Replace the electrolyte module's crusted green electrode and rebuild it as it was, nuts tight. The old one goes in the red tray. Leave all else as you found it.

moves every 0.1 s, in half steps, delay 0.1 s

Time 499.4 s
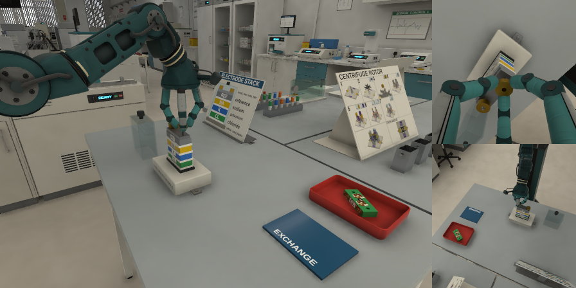C524 R474552401500600500421500438020t500482651i516509651m484509652e418516344

Rm511492494
Rm511492494
Rm511492494
Rm511492494
R500504500m511492494
R500508500500502500500m511492494
R500510500m511492494
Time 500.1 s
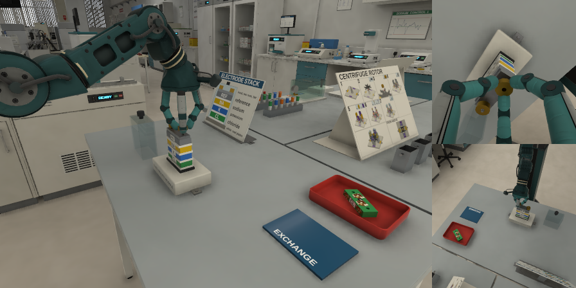C524 R474554401500600500421500439020t500482651i516509651m484509652e418516343

R502506499500508500500m511491494
R500504500501546502500m511491494
R500502500500588500500m511491494
R502500499500610500500t500507497i492495496m509492495
R502500499500614500500t500508496i490494495m511491494
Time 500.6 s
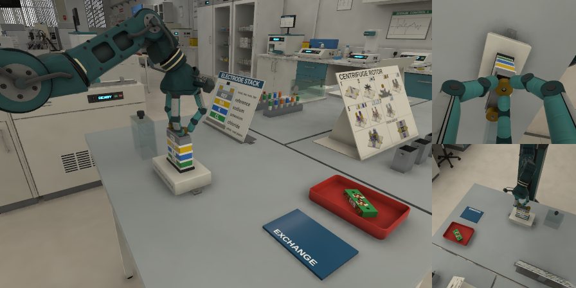C524 R474555401500600500403500477020t500482651i516509651m484509652e418515346

R502500499498614501500m511491494
R502498499498614499500m511491494
R502498499498616499500m511491494
R502498499500608500500m511491494
R502498499500568500500m511491494
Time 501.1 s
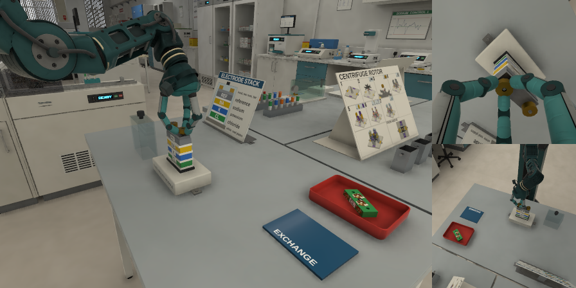C524 R474555401500600500430500572020t500482651i516509651m484509652e423506359

R504498499498526501500m511491494
Rm511491494
R504498499500500500500m511491494
Rm511491494
Rt500506497i492495496m508493495
R504500499502496499500t500502499i497498499m503498499
